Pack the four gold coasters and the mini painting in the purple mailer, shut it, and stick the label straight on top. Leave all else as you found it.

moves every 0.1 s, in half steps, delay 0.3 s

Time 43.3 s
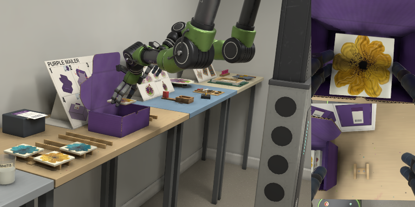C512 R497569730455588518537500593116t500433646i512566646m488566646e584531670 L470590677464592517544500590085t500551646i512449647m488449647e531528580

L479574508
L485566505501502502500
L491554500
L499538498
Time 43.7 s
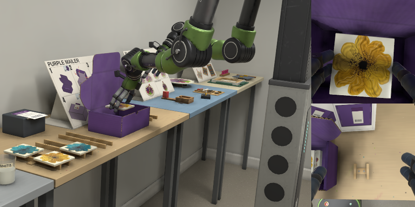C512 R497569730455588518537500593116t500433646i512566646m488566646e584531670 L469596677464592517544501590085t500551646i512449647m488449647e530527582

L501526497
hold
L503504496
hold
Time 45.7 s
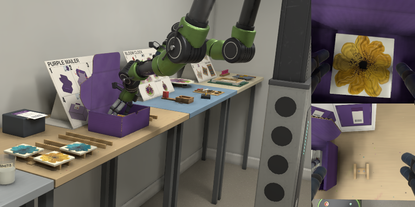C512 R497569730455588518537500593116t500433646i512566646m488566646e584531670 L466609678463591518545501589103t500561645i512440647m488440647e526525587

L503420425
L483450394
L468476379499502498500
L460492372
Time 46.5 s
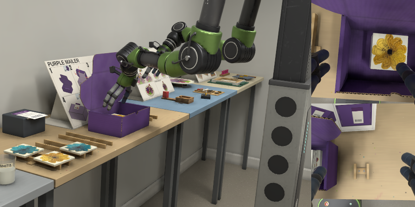C512 R498569730455588518537500593116t500433646i512566646m488566646e584531670 L464590658464592518546500589104t500561645i512440647m488440647e536531569

L459500369
L459500369497502499500
L458500371497502499500
L458500371497502499500
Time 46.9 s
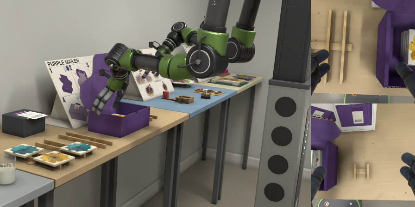C512 R497569730455588518537500593116t500433646i512566646m488566646e584531670 L458590638465592519547500588104t500561645i512440647m488440647e541532562

L457500370497502499500
L457500370497502499500
L459500369497502499500
L459500369497502499500
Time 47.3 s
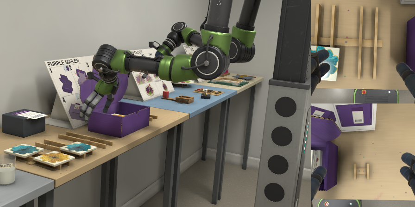C512 R497569730455588518537500593116t500433646i512566646m488566646e584531670 L450590613466592520549499587104t500561645i512440647m488440647e542532560

L457500370497502499500
L457502370496502497500
L457500370497502499500
L459500379497502499500
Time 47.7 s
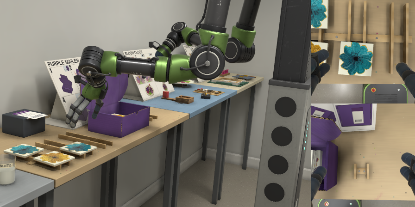C512 R497569730455588518537500593116t500433646i512566646m488566646e584531670 L443590590467592520550499586104t500561645i512440647m488440647e539532559

L467500394497502499500
L477498424
L487498457
hold
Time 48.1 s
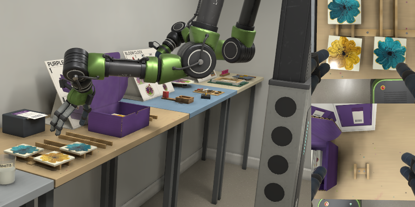C512 R497569730455588518537500593116t500433646i512566646m488566646e584531670 L437591571468593520551499586104t500561645i512440647m488440647e530531556

hold
hold
hold
hold
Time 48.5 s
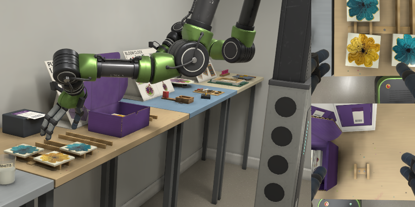C512 R497569729455588518537500593116t500433646i512566646m488566646e584531670 L433591558468593519552500585104t500561645i512440647m488440647e525529553

hold
L503498501
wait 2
L499518503
L497540504
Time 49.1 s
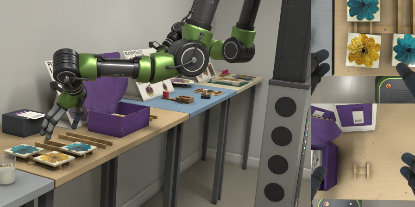C512 R497569729455588518537500593116t500433646i512566646m488566646e584531670 L433591558468593519552500585104t500561645i512440647m488440647e525529553

L493566508
L491578509
L489576510500500500500
L489568510
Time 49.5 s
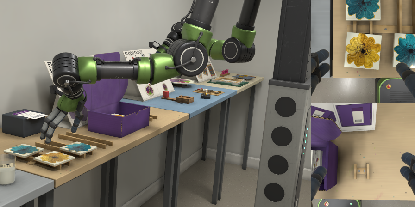C512 R497569729455588518537500593116t500433646i512566646m488566646e584531670 L432595559469593519552500585104t500561645i512440647m488440647e524529553

L487554509
L488546508
L490536507
L494528505
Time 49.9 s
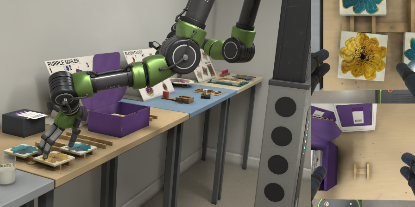C512 R497569729455588518537500593116t500433646i512566646m488566646e584531670 L430608561469593519552500585104t500561645i512440647m488440647e519528552

L496516504
hold
hold
hold
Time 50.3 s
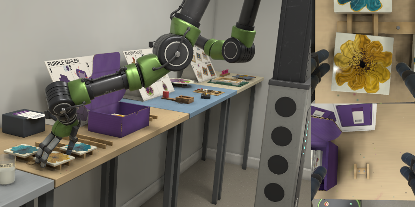C512 R497569729455588518537500593116t500433646i512566646m488566646e584531670 L428614562469593519552500585104t500561645i512440647m488440647e514526552

Lt500496500i500503500m500503500
Lt500488500i500511500m500511500
Lt500488500i500511500m500511500
Lt500489500i500511500m500511500
Lt500498500i500501500m500501500
Lt500493500i500504500m500504500
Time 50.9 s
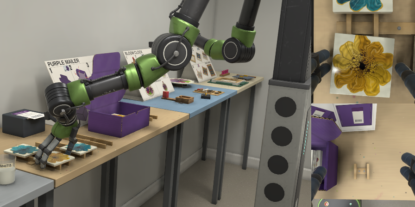C512 R497569729455588518537500593116t500433646i512566646m488566646e584531670 L428615562469593519552500585097t500557646i512443647m488443647e513526552

Lt500488500i500508500m500508500
Lt500487500
L504496498t500485500i500512500m500513500
L507484496t500485500i500513500
L513466494
L522438487
L532412484
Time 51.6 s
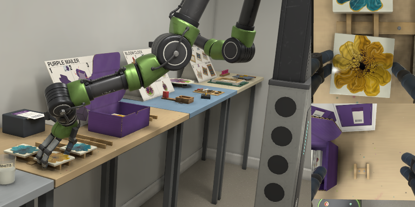C512 R497569729455588518537500593116t500433646i512566646m488566646e584531670 L428615562469593519552500585085t500551645i512448647m488448647e513526552

L541394488
L547390505
L549414545
L547446584500498500500
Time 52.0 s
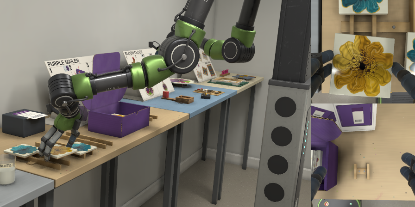C512 R497569729455588518537500593116t500433646i512566646m488566646e584531670 L431606560469593519552500585085t500551645i512449647m488449647e520528552

L545476612
L541490622502498499500
L542496624502498499500
L541498625
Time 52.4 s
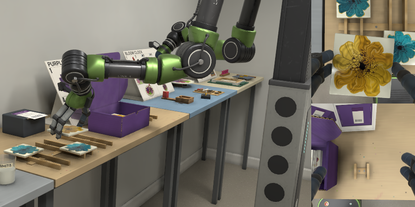C512 R497569729455588518537500593116t500433646i512566646m488566646e584531670 L437592564468593519552500586085t500551645i512449647m488449647e532531556

L542498624503498501500
L541498625503498501500
L541498625503496501500
L539498626
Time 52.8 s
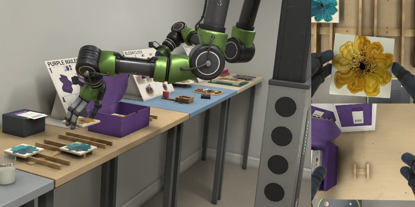C512 R497569730455588518537500593116t500433646i512566646m488566646e584531670 L445590588469593518550500586085t500551645i512449647m488449647e540532559

L541500627
L541500627503498501500
L541500625
L541498625502498499500
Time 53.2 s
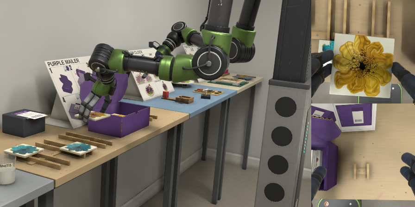C512 R497569730455588518537500593116t500433646i512566646m488566646e584531670 L451590609468593517549500587085t500551645i512449647m488449647e543532559

L539498626502498499500
L539498626
L539498626501498502500
L539498626501498502500
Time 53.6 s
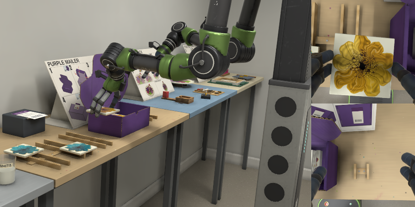C512 R497569730455588518537500593116t500433646i512566646m488566646e584531670 L458590631468593517547500588085t500551645i512449647m488449647e541532562

L541498625
L540498623502498499500
L536496607502498499500
L529496588
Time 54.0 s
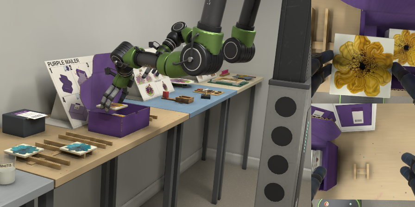C512 R497569730455588518537500593116t500433646i512566646m488566646e584531670 L464590653467593516546501589085t500551645i512449647m488449647e536531569

L518498554503498501500
L510498524
hold
hold
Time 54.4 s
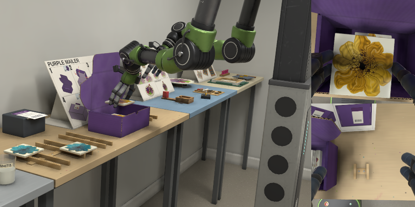C512 R497569730455588518537500593116t500433646i512566646m488566646e584531670 L470590673468593516545501589085t500551645i512449647m488449647e531529579

hold
hold
hold
hold
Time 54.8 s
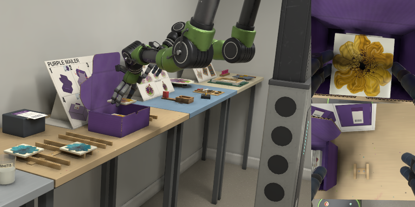C512 R497569730455588518537500593116t500433646i512566646m488566646e584531670 L471590676467593516544500590085t500551645i512449647m488449647e531528581

L500498496
hold
hold
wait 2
L494516501
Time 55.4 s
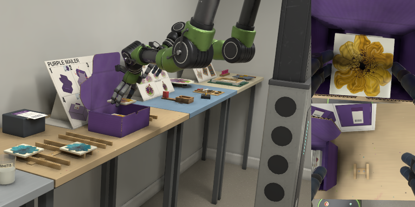C512 R497569730455588518537500593116t500433646i512566646m488566646e584531670 L470590676467593516544500590085t500551645i512449647m488449647e531528581

L485536505
L479554508501500502500
L480562510
L487556506
L495544503
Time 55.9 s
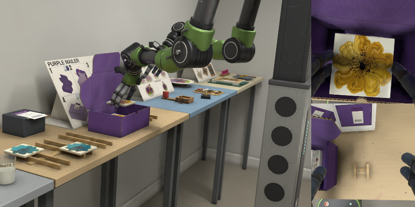C512 R497569730455588518537500593116t500433646i512566646m488566646e584531670 L469593677467593516544500590085t500551645i512449647m488449647e530528582

L499532498
L501524497
hold
hold
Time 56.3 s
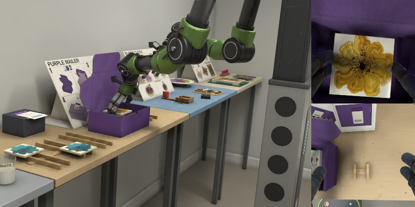C512 R497569730455588518537500593116t500433646i512566646m488566646e584531670 L466603678466593516544500590085t500551645i512449647m488449647e526526586

L501500497
hold
hold
hold
